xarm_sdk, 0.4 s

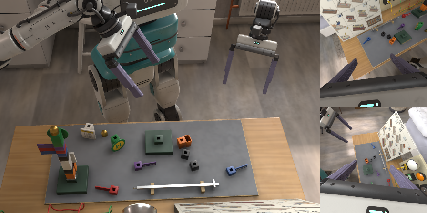R 389 -132 404, 39 38 -84, 70 -71 0, 128. L 419 230 215, 40 -41 -82, -71 -70 0, 128. Base. Camera 1026 -423 1148, -55 29 -78, 45 89 1
right.set_servo_cartesian([388.7, -132.3, 404.5, -179.9, -33.0, 44.7])
right.set_gripper_position(850)
left.set_servo_cartesian([419.4, 230.5, 214.7, 179.9, -35.1, -45.2])
left.set_gripper_position(850)
base.move(0.0, 0.0, 0.0)

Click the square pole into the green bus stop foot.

right.set_servo_cartesian([388.2, -132.6, 404.1, -179.9, -33.0, 44.7])
left.set_servo_cartesian([419.5, 230.5, 215.3, 179.9, -35.2, -45.2])
base.move(1.2, 0.0, -6.0)
